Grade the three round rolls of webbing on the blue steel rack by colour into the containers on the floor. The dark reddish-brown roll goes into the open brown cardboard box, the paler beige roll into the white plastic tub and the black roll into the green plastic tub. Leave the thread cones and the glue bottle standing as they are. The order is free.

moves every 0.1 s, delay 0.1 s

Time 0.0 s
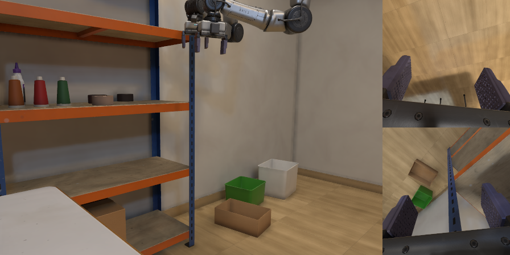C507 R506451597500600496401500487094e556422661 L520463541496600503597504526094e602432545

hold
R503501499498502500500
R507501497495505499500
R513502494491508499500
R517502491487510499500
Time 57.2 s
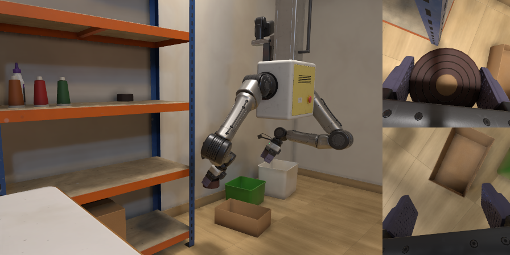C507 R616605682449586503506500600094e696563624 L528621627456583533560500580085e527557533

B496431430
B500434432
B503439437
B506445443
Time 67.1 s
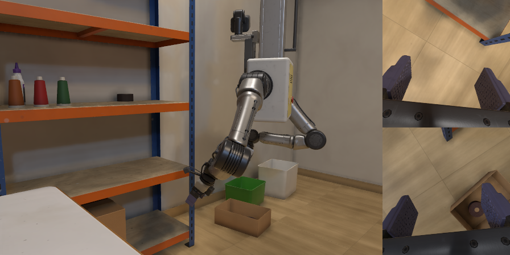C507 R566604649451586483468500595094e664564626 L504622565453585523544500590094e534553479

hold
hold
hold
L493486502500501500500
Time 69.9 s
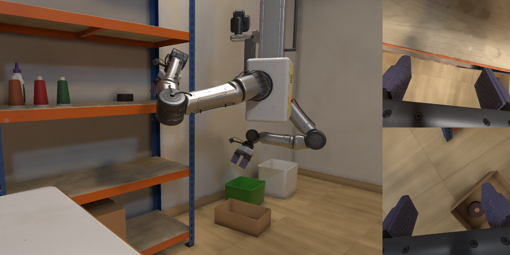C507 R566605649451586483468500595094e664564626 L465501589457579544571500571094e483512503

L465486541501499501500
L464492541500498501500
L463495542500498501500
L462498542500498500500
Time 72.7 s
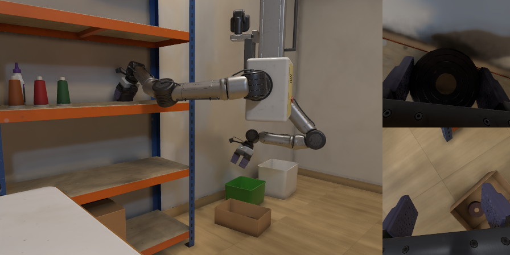C507 R566604649451586483468500595094e664563626 L408509651452579539563500577086e473502570

L499499500500500500490
L500500500500500500490
hold
hold
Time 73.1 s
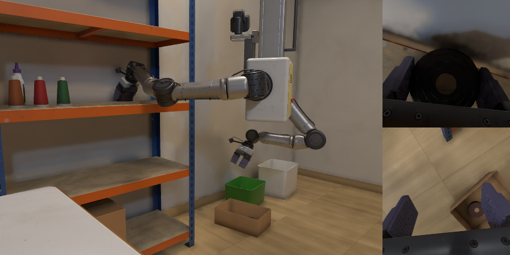C507 R566604649451586483468500595094e664563626 L408509651452579539564500577086e473502570

hold
hold
L506491492
L513482483
L522480471499501499500
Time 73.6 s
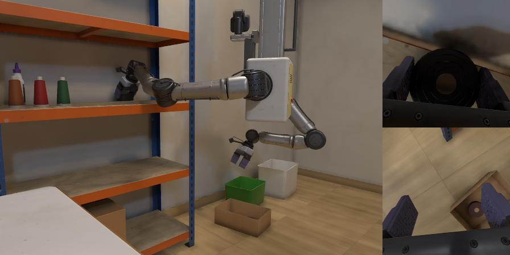C507 R566604650451586484468500595094e664563626 L409507649452579539563500577086e473502569

L530485462
L534489456499501498500
L535492455499501498500
L535494455498501498500
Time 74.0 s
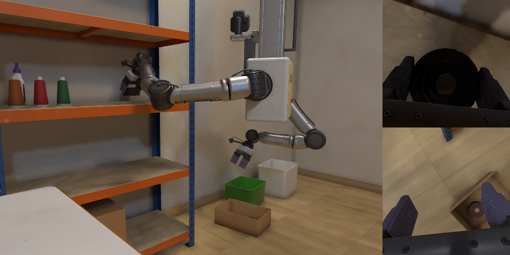C507 R566604649451586483468500595094e664563626 L422500633454580539564500577086e471504552

L535495455498501498500
L535496455
L535498454499501498500
L535500454498501498500e510498450
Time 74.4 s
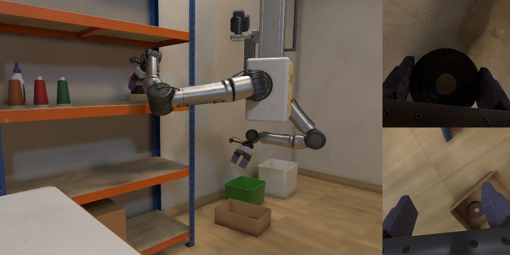C507 R566604650451586483468500595094e664563626 L437498614455581538565500576086e472508534

L535502455498501498500e512494451
L535506455e516499451
L535511455499500498500
L534517457
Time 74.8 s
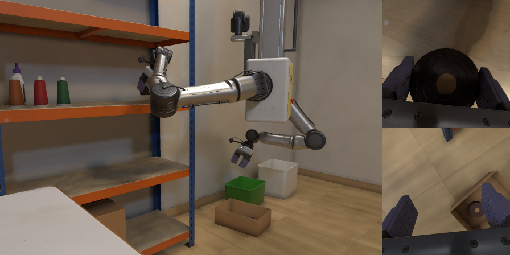C507 R566605649451586483468500595094e664564626 L450499597457582537566501575086e477507513

L532524460499499499500
L529532464500498499500
L525539468500497499500
L521545474500497500500e535511461
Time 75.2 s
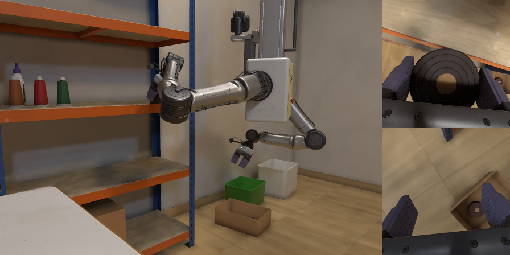C507 R566604649451586483468500595094e664564626 L464511579457583536564500577086e488510493

L517549481500497501500e533511467
L512553488501496501500
L507555493501496501500
L505555496501495502500
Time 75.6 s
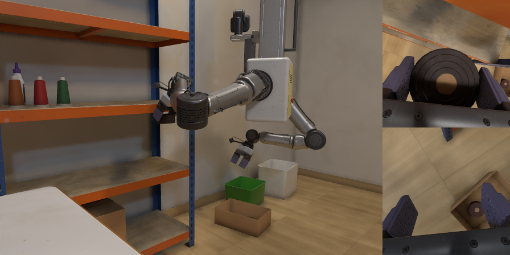C507 R566604649451586483468500595094e664564626 L471533571454582534560500580086e502514478

L505554498501495502500
L507555499501494502500
L509555499501492501500
L512554498501491501500
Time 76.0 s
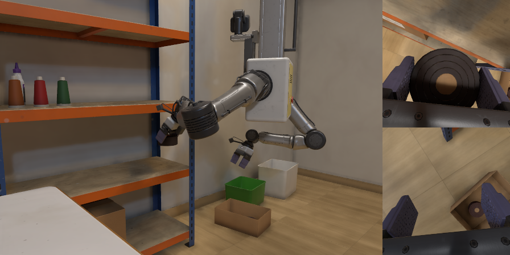C507 R566604649451586483468500595094e664564626 L473557571449580531553500585086e509522475

L514553498501490501500
L517553498501488501500
L519552497500487501500
L522550497500486501500
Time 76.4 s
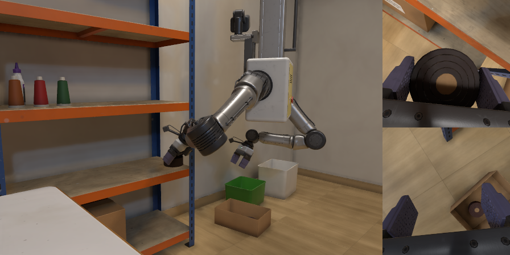C507 R566604649451586483468500595094e664564626 L479580570444579524539500592086e514534477

L524549497500485501500
L527549497500484501500
L529548496500483501500
L531546496500483500500
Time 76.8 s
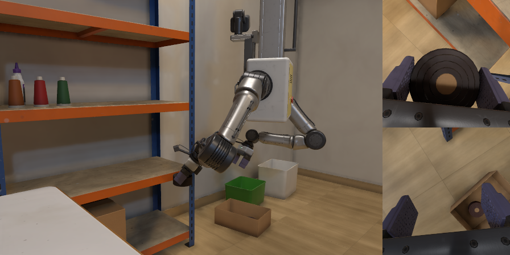C507 R566604649451586483468500595094e664564626 L490601568439578511517500599086e523549482

L531544496500482500500
L529538497500484500500e531529516
L524529497499487500500
L514517498499492500500
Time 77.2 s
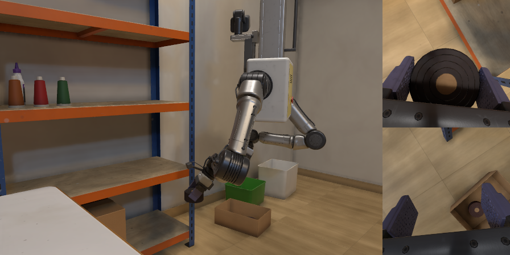C507 R566604649451586483468500595094e664564626 L503619567438578495493500600086e536563489

hold
hold
hold
hold
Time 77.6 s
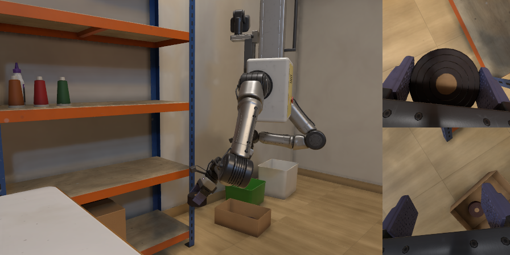C507 R566604649451586483468500595094e664564626 L505621566438578492488500599086e539566491

hold
hold
L501500500
hold
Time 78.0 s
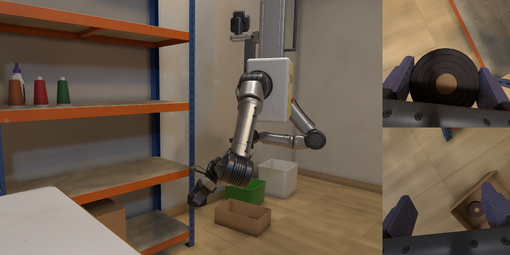C507 R566604649451586483468500595094e664564626 L505621567438578492488500599086e539566491

hold
hold
hold
B499500499
B499498494
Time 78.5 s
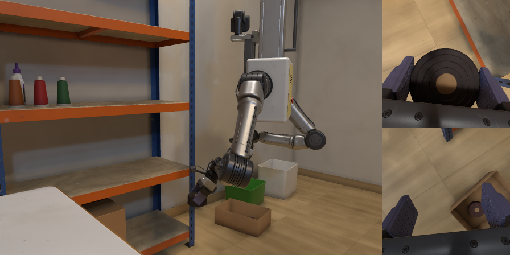C507 R566604649451586483468500595094e664564626 L505621566438578492488500599086e539566491

B498495488
B496492481
B495489474
B494486468
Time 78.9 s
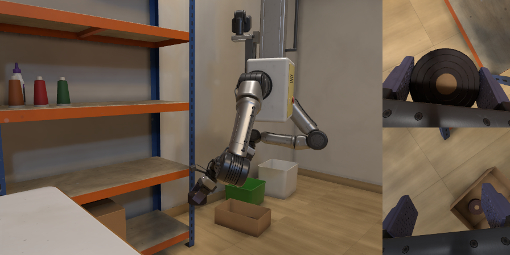C507 R569604652451586485472500596094e666564625 L505621572437578495492501600086e538566494

B492484462
B492481456
B492477450
B491473445
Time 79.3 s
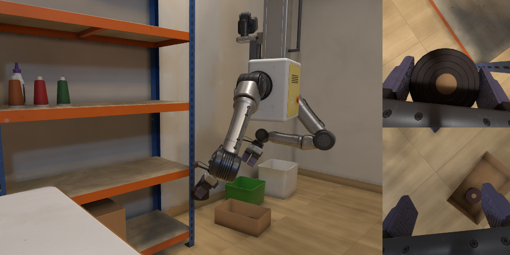C507 R582605660449586491484501599094e674564622 L509621588437578502504501600086e532566506

B491469441
B492465435
B493462431
B494459427
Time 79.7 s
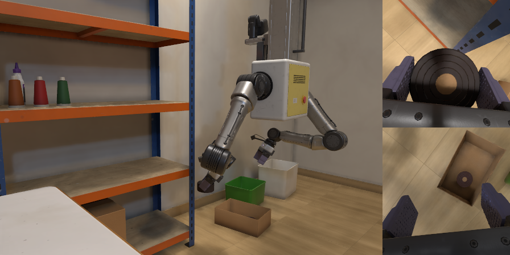C507 R603604673449586501502500600094e686564618 L518621615439578513522501598086e526566529

B495455424
B498452422
B502450419
B504448416
